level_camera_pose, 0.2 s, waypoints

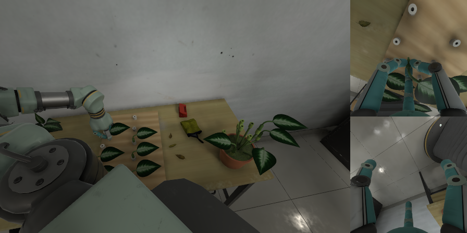R 478 498 -180, 0 100 0, -65 0 76, 142, tips 0 -82 147, 71 41 147, -71 41 147. L -328 585 428, -5 100 -1, 33 3 94, 6, tips 0 11 146, 10 -6 146, -10 -5 146. Base. Head 40 46. Camera 699, 0 72 69, 100 0 0
R620625205500600500435500576142t500500500i500500500m500500500 L418646357495600499533503594006t500500500i500500500m500500500 B500500500 E500500

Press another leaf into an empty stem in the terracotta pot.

R620625205500600500434500576142 L450634360496600499529502596000t500490495i487508492m513507492
